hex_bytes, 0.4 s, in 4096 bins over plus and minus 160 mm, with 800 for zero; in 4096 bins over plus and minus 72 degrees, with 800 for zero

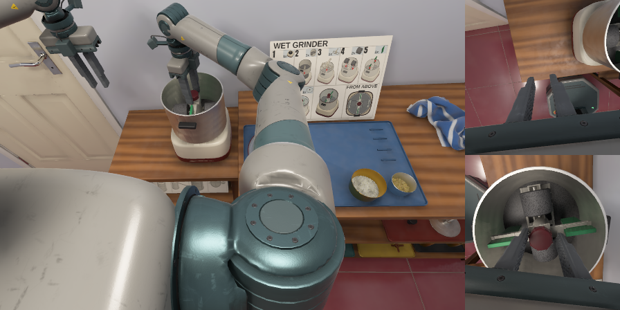R -178 594 654, 0 100 -1, 30 1 95, 53. L -448 482 604, 0 100 0, 100 0 -1, 29. Base. Camera 767, -5 83 55, 100 6 0

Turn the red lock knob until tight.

7FF7F67FF7FD7FB61596C800800800800800800C69800800800
